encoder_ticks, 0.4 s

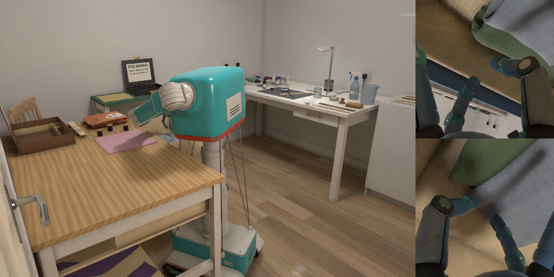R joints 42 54 -43 88 66 -84 -27, 494 -352 716, 3 4 -100, 49 87 5, 22, tips 0 -18 123, 96 0 108, 0 18 123, -96 0 108. L joints 69 -3 -75 74 -104 53 141, 302 -232 757, -19 -57 -80, 48 65 -59, 22, tips 0 18 123, 92 0 112, 0 -17 123, -95 0 110. Torso joints 367. Base. Camera -637 1358 1383, 41 -84 -35, -90 -43 -2
2530,2658,1555,3044,2796,1087,1736,22,0,-18,123,96,0,108,0,18,123,-96,0,108,2835,2011,1197,2894,867,2654,3650,22,0,18,123,92,0,112,0,-17,123,-95,0,110,367,0,0,2048

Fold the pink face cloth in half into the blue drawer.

2564,2681,1573,3088,2823,1022,1777,22,0,-18,123,96,0,108,0,17,123,-96,0,108,2942,2076,1227,2990,899,2792,3723,22,0,18,123,96,0,109,0,-17,123,-97,0,108,367,0,0,2048
